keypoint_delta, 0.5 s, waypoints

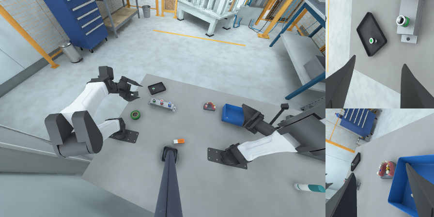R 454 499 319, -50 27 82, 70 69 20, 75. L -139 504 431, 53 66 52, -31 73 -61, 69. Camera 1481, 0 85 53, 100 0 0

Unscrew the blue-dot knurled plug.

L558476521450515502541560372
